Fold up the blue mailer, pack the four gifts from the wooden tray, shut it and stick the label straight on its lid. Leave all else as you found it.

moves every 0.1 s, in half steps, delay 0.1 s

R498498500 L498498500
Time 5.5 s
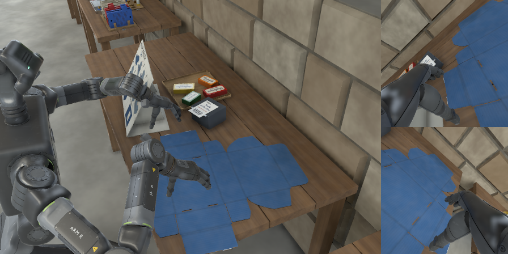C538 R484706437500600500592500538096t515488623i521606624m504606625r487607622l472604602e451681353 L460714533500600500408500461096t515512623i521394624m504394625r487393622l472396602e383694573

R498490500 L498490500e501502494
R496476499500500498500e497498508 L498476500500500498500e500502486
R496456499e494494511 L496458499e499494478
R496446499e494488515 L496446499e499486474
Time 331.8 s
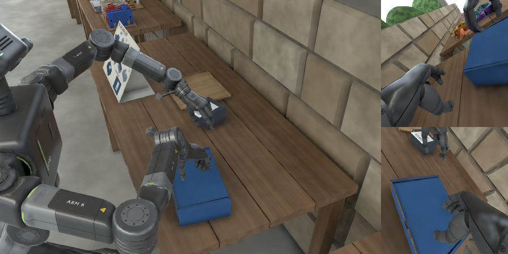C538 R489709457495600497561505579054t515511625i521580625m504580625r487580621l473589609e461657364 L498713529533592479430539560056t515481624i524397625m506423625r490460566l479461560e403641565

R541482431503442496500t500504500i500495500m500495500r500495500 L463494539498438484500t500501500i500503501m500501500
R539484436502446498500t500504500i500495500m500495500r500495500 L468492530500438486500t500504500i500502500m500501500
R536484438502448498500t500504500i500495500m500495500r500495500 L468492532500436484500t500499500i500506500m500503500e434554510
R534484442502448498500t500504500i500495500m500495500r500495500 L467488538498432482500t500498500i500510500e459534503
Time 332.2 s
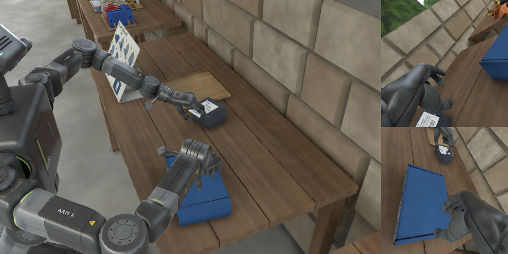C538 R498705443498600498525502597043t515516625i521573625m504573625r487573621l472590609e458656353 L490713538550587497416549523050t515479624i523400626m506429625r490460566l479461560e381652573

R529486451504456499500t500504500i500495500m500495500r500495500 L467482536497426477500i500511500
R521488464504466499500t500504500i500495500m500495500r500495500 L465484536497424479500t500498500i500510500
R511496477500480498500t500505500i500495500m500495500r500495500 L465488534499424480500t500498500i500510500
Rt500505500i500495500m500495500r500495500 L470490532498428482500t500497500i500510500
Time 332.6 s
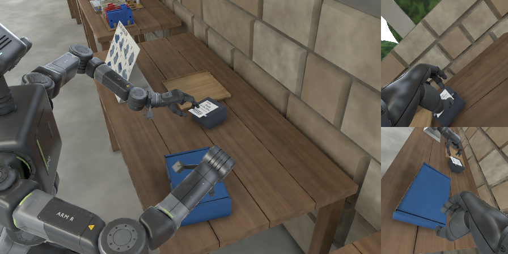C538 R503703435499600501496499600032t515520625i521567626m504567625r487567621l472590609e457658352 L484710547557579523424561478038t515476624i523414626m506433625r490460566l479461560e376658573

R498498498t500505500i500494500m500495500r500495500 L475494525498442486500t500497500i500511500
R498496500500500500500t500505500i500494500m500495500r500495500 L482494518499458490500i500512500
Rt500505500i500494500m500494500r500495500 L491496509501476496500t500500499i500509500m500501500
R498498498t500505500i500494500m500494500r500495500 Lt501485496i500506498m500508497r500500498l500499498
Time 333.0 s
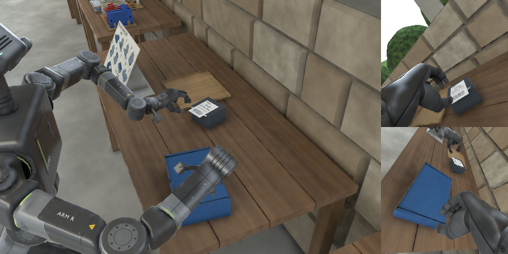C538 R504703434500600500495500600019t515526625i521560626m504561626r488561622l472590609e457657352 L479708553552574542443567452028t515473624i523428626m506433625r490460566l479461560e382664571

Rt500505500i500494500m500494500r500495500 Lt500500501i500503499m501500500r500500499l500499500
Rt500505500i500494500m500494500r500495500 Lt500498500i500504500m500501500
Rt500505500i500495500m500495500r500495500 Lt501492497i499509499m500504499r500499498l501500498
Rt500505500r500495500 L498498498t500503501i500501501m500498501r500500501l501500500
